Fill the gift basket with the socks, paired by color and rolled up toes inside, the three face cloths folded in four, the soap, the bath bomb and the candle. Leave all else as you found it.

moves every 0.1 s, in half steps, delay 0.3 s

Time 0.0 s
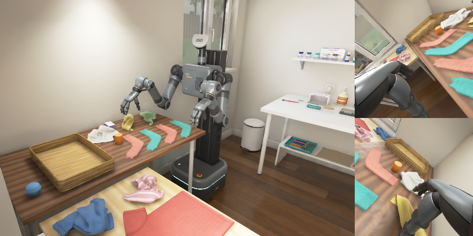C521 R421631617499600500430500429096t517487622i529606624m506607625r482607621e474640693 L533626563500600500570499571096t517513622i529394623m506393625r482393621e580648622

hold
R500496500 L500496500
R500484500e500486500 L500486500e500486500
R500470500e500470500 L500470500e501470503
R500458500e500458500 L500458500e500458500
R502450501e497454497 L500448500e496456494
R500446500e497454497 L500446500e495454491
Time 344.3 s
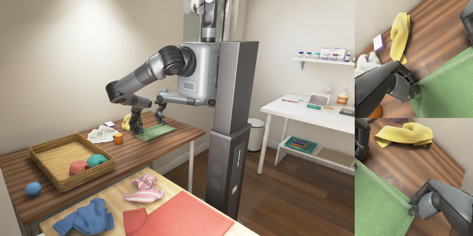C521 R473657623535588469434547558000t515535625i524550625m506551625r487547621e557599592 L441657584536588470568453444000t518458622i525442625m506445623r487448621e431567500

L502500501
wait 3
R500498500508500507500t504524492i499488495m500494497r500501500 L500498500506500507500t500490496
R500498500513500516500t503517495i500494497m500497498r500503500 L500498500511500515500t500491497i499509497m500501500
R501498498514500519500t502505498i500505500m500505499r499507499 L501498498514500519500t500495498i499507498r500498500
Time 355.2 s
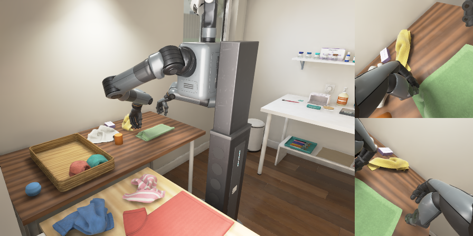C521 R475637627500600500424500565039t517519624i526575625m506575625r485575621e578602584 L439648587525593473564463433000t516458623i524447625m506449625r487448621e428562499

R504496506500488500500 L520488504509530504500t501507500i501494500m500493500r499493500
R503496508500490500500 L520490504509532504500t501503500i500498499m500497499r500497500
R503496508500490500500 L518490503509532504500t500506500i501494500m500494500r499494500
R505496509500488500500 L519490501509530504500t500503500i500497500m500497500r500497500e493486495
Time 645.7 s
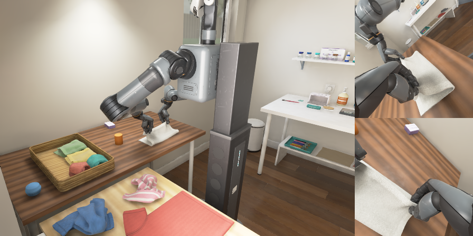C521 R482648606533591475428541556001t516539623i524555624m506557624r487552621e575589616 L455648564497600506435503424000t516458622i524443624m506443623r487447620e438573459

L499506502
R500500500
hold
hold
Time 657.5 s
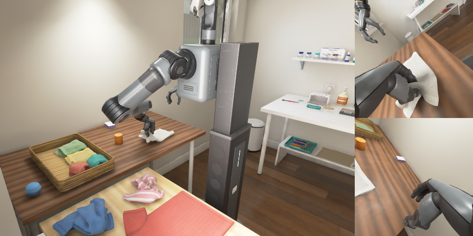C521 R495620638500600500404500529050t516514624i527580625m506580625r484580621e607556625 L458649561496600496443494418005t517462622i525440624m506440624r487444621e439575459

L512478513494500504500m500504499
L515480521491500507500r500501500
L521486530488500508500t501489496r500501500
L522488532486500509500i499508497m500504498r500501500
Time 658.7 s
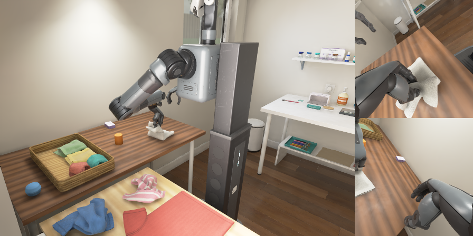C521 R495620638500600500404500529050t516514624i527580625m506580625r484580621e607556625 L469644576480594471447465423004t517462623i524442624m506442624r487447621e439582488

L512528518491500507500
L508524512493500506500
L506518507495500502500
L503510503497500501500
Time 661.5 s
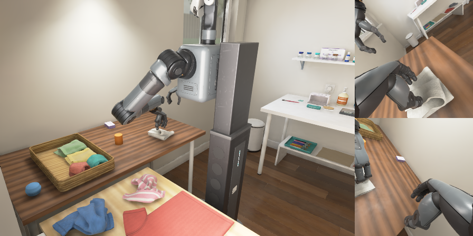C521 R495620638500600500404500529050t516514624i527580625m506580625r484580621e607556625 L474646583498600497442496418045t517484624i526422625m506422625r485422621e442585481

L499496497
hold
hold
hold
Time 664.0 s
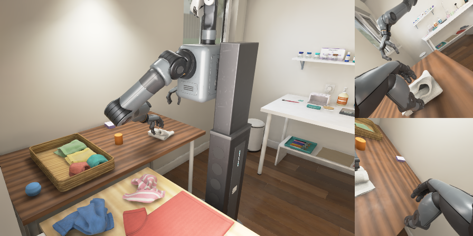C521 R495620638500600500404500529050t516514624i527580625m506580625r484580621e607556625 L471647572521593529446536424058t517491624i527416625m506415625r484415621e442578459

L513500511503500497500t500503500
L511500515t500504500i500496500m500496500r500496500
L511500515
L509498514
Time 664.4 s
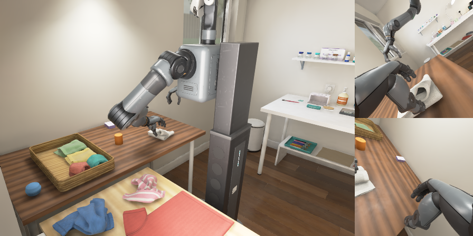C521 R495620638500600500404500529050t516514624i527580625m506580625r484580621e607556625 L474647574527588538449547428070t517496624i527410625m506410625r484410621e445581459

L508498512t500501500i500499500m500499500r500499500
L509496510t500501500
L507496509
L506498507
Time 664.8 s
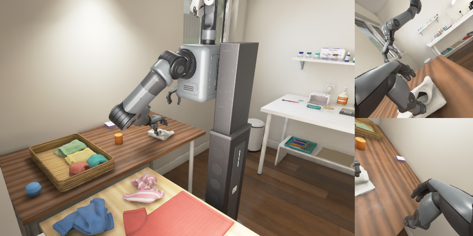C521 R495620638500600500404500529050t516514624i527580625m506580625r484580621e607556625 L476647577527588538449547428074t517499624i528408625m506408625r483408621e445583461

hold
hold
hold
L502492501
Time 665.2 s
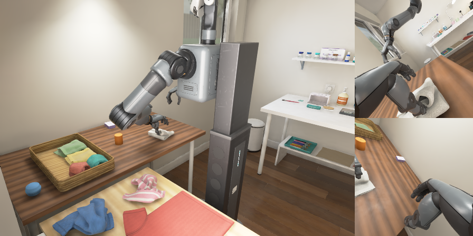C521 R495620638500600500404500529050t516514624i527580625m506580625r484580621e607556625 L477647578527588538449547428075t517500624i528408625m506407625r483407621e445583462

L504486506e490492503
Re500490504 L506482507
L503482508
L505484509
L507486509
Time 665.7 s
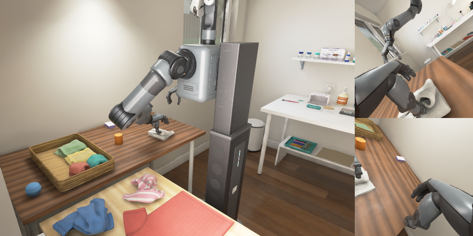C521 R495620638500600500404500529050t516514624i527580625m506580625r484580621e607556625 L478645579527588538449547428075t517500624i528408625m506407625r483407621e444582462

L507486509
L507486509
L507486509
L506486511
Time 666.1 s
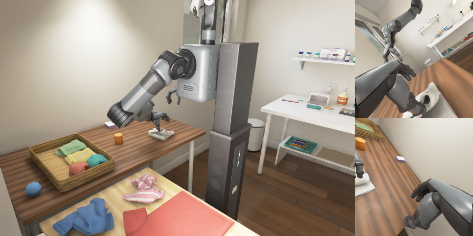C521 R495620638500600500404500529050t516514624i527580625m506580625r484580621e606554626 L479642581527588538449547428075t517500624i528408625m506407625r483407621e443582463

L507488514499500502500
L511490515
L511492515497498503500
L511492515
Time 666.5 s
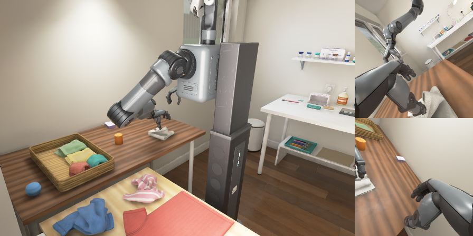C521 R495620638500600500404500529050t516514624i527580625m506580625r484580621e606554626 L480639583527588538449547428075t517500624i528408625m506407625r483407621e443582464

L511492515497500503500
L511492515497500503500
L511496515495500502500
L513500516495500502500
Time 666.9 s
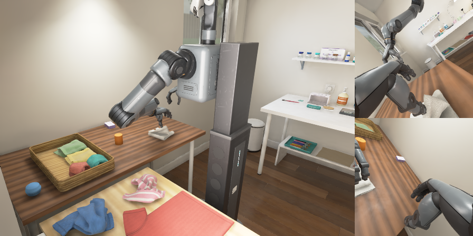C521 R495620638500600500404500529050t516514624i527580625m506580625r484580621e607554626 L483637586525590537449545427075t517500624i528408625m506407625r483407621e443584467

L510502517497500503500
L510502517497500503500
L510502517497500503500
L513502516497500503500
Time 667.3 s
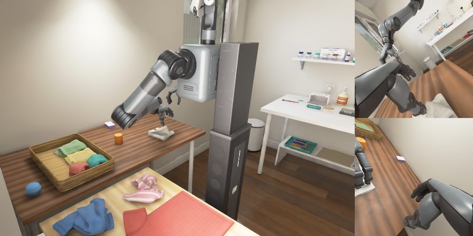C521 R495620638500600500404500529050t516514624i527580625m506580625r484580621e607554626 L485636590524591533448541425075t517500624i528408625m506407625r483407621e445586471

L511506515497500503500
L510510513
L508512512497500501500
L508510512
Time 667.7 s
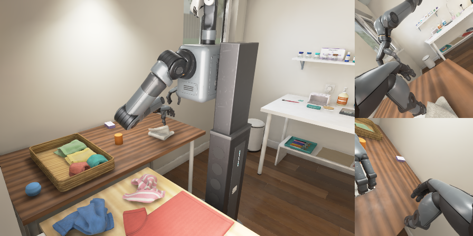C521 R495620638500600500404500529050t516514624i527580625m506580625r484580621e607554626 L487637593522593531447538424075t517500624i528408625m506407625r483407621e447589475

L508510512499500502500
L508508512499500504500
L504506506
hold
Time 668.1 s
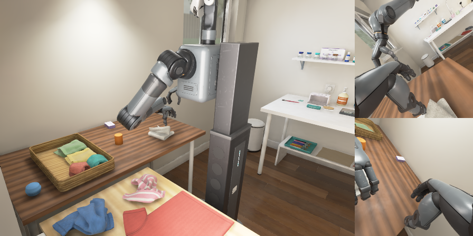C521 R495620638500600500404500529050t516514624i527580625m506580625r484580621e607554626 L489639596521593529446536424075t517500624i528408625m506407625r483407621e448591478

hold
hold
hold
hold
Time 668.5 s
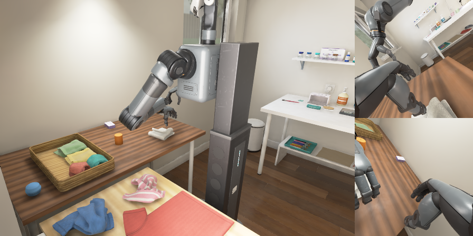C521 R495620638500600500404500529050t516514624i527580625m506580625r484580621e607554626 L491641597519594528446534423075t517500624i528408625m506407625r483407621e449592480

L495492491493488502500
L490484481488474504500
L490480477485466505500
L490480477486466507500
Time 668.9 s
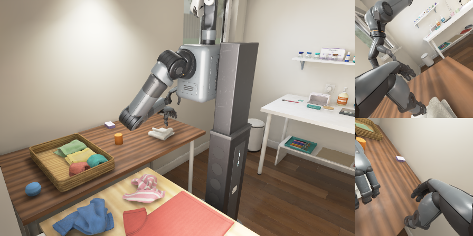C521 R495620638500600500404500529050t516514624i527580625m506580625r484580621e607554626 L490640597519594528446534423075t517500624i528408625m506407625r483407621e451593479

L489480479486468507500
L487482480485468505500i500499500
L484486481488468504500t500496500i500501500m500501499
L484490481491468501500t500499500r500501500
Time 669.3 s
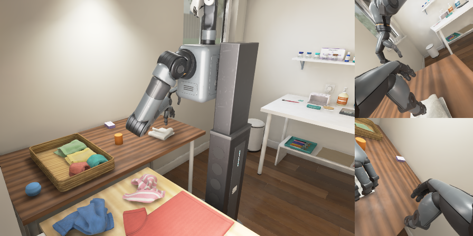C521 R495620638500600500404500529050t516514624i527580625m506580625r484580621e606554626 L488636592509597521465523409075t517499624i528408625m506407625r483407621e462598472

L485494479492468499500t500497500m500501500
L485494479491470501500t500501500
L484494481491470501500
L484494481492470499500t500501500i500501500r500501500
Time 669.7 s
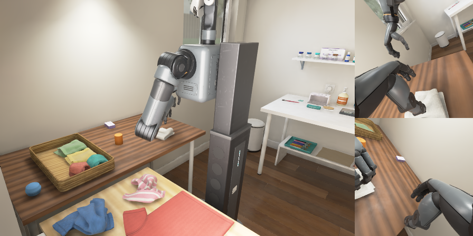C521 R495620638500600500404500529050t516514624i527580625m506580625r484580621e606554626 L484634588504599515485515402073t517497624i528408625m506408624r483407621e469601470

L484496481494470500500t500496500m500501500
L482496480493470502500t500499500
L482494480491470501500t500497500i500501500m500501500
L484494481492470499500t500501500r500501500
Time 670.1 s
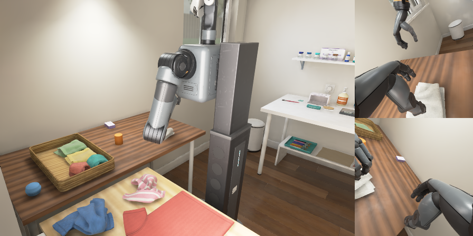C521 R495620638500600500404500529050t516514624i527580625m506580625r484580621e606554626 L480632583502600509511508401073t517498624i528409625m506409625r483408621e479603467

L484494481492470499500t500497500m500501500
L484496481492470499500t500499500i500502500m500502500r500502500
L483498483494470500500t500497500i500501500m500501500
L482502484497470501500t500499500m500502500
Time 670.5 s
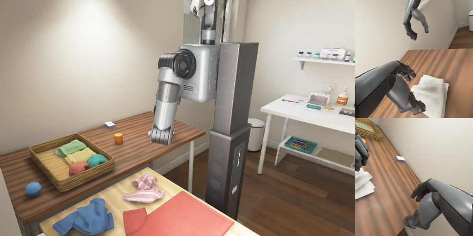C521 R495620638500600500404500529050t516514624i527580625m506580625r484580621e606554626 L477631579500600504531504405070t517496624i528410625m506409625r483409621e484604467

L482504486499472502500t500498500m500501500r500502500
L482504486500472500500t500494500i500503500m500502500r500503500
L482502484500472500500t500501500i500499500m500500499
L482502484500472500500t500497500i500502500m500502500r500503500
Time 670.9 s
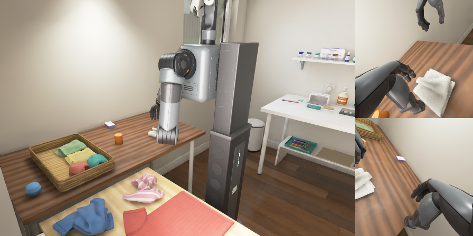C521 R495620638500600500404500529050t516514624i527580625m506580625r484580621e607554626 L473631575501600500552500414066t517494624i527411625m506411625r484411621e491605468

L482502486500472500500t500501500m500502500
L484504487500472500500t500498500i500501500m500501500
L490502492499482502500t500492500i500504500m500502500
Lt501486499i500507500m500504500
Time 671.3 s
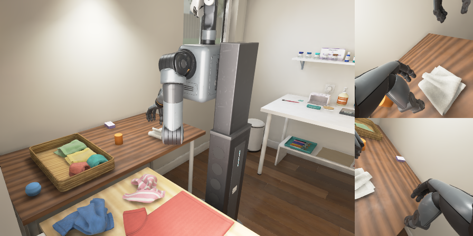C521 R495620638500600500404500529050t516514624i527580625m506580625r484580621e606554626 L469631572501600500569500427063t517492624i527411625m506412624r484414621e496605468

Lt500502500i500501500m500501500
Li500499500
hold
R497502497500498500500t500501500i500499500m500499500r500499500 L497500497
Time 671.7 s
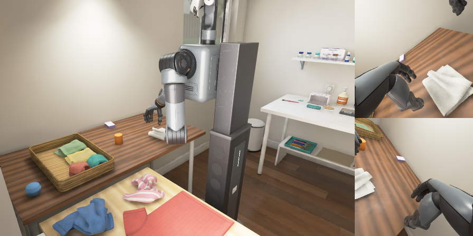C521 R495620638500600500404500529050t516514624i527580625m506580625r484580621e606554626 L467632570500600500578500437052t517484624i527416625m506415625r484415621e499605469

R476508480498488493500 L488496482
R451516461497478486500t500503500i500498500m500498500r500498500 L477490465500498500500
R436518451498472482500t501505500i500498500 L472488457
R434518448498472482500t500502500i500498500m500497500r500498500 L471488454500498500500
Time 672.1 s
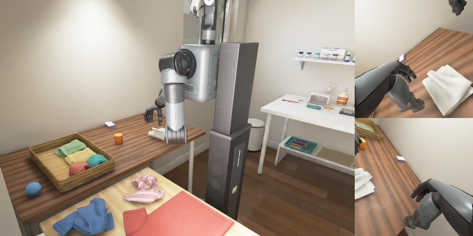C521 R495621638500600500404500528049t516514624i527580625m506580625r484580621e606555626 L467632570500600500578500437059t517491624i527415625m506415624r484415621e499605468

R437516447498472482500t500502500i500498500m500498500r500498500 L475488456500498500500
R441518449498474482500t500507499i500495499m500497499r500497500 L476490458500498500500t500502500i500499500m500499500r500499500
R449520450498476482500t500502500i500498500m500499500r500498500 L477492465500498500500e495488470
R455522450501480481500t500506499i500496499m500497499r500498500 L480496469t500503500i500498500m500498500r500498500e494488472
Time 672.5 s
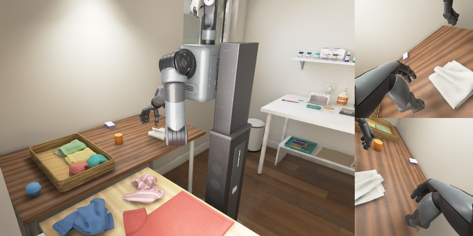C521 R483624628512599500401512510044t517517624i526577625m506578625r485578621e591563631 L461629562500600500578500438059t517491624i527415625m506415624r484415621e499603461

R458522449503482482500t500500501i500499500m500499500 L481498471500498500500i500498500m500498500r500498500
R458522449505480483500t500499500m500498500r500498500 L485496473t500503500i500497500m500497500r500497500
R460522450504480484500t500502500i500499500 L482496474500498500500
R460524450502480484500t500500499i500499500m500498500r500498500 L482496474t500502500i500497500m500497500r500497500
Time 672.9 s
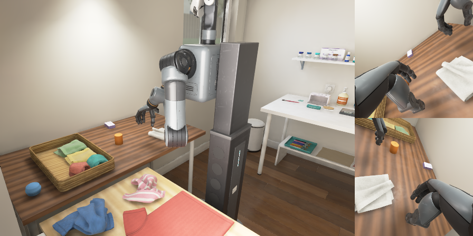C521 R471629616528596503405528491035t517522623i526573624m506574624r485575621e567570632 L456628553500600500579500439063t517493624i527414625m506414624r484414621e499600453

R460524450503480482500t500504500m500499500 L483498472
R462524450503482482500t500499500m500499500 L484498474t500502500
R475528466503488486500t500502500i500499500 L488498482500498500500
R488534480504492491500t500499500m500499500r500499500 L492498488t500502500i500499500m500499500r500499500
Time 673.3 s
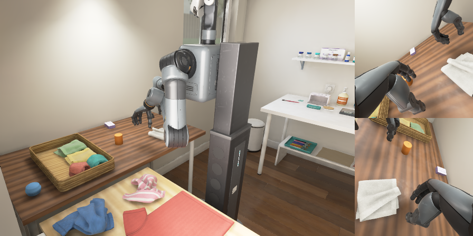C521 R464634607538592510410539480034t517523623i526572624m506573624r485573621e553572629 L453627548501600500580500440068t517495624i527411625m506411624r484411621e499598449

R496536488503496493500t500502500 L496500494
R497536490502496494500t500499500 L497500497i500498500m500498500r500498500
R496536488503496493500t500503500i500499500 L495500496t500501500
R494534487503496493500t500498500 L494500493m500499500
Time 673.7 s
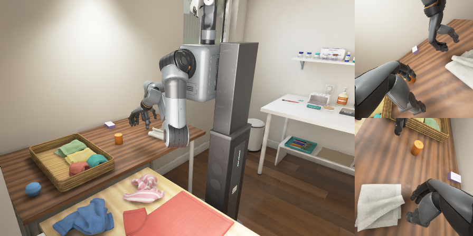C521 R458640599547586517418550472032t517524623i526572624m506572624r485572621e540574624 L450627544501600500580500441071t517497624i528410625m506410624r484410621e499596446

R497522492
hold
Rt500499500
Ri500501500
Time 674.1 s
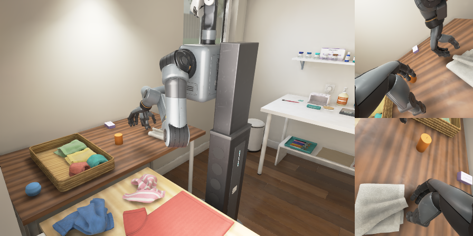C521 R457648597552583520422556471030t517525623i526571624m506572624r485572621e535576620 L449627543501600500580500441074t516498624i528408625m506408624r483408621e499596445

hold
R504500500
R508502501
R512504503
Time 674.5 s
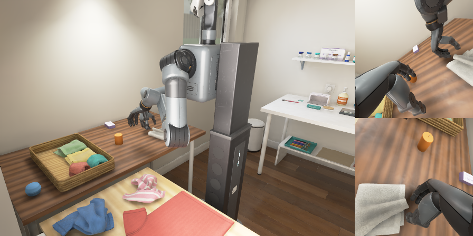C521 R458649597552583520422556471032t517522623i526571624m506572624r485572621e535576619 L449627543500600500580500441074t516498624i528408625m506408624r483408621e499596445

R512502503
R512502503
R510504502t500501500i500499500m500499500r500499500
R511502500t500504500
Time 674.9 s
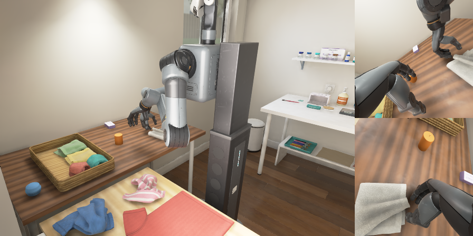C521 R459649597552583520422555471033t517522623i526571624m506572624r485572621e536576620 L449627542500600500580500441074t516498624i528408625m506408624r483408621e499596445

R511500500t500501500
R513500501t500502500r500495500
R513500501t500506499i500497500m500498500
R511500500t500501500i500501500m500500501r500498500
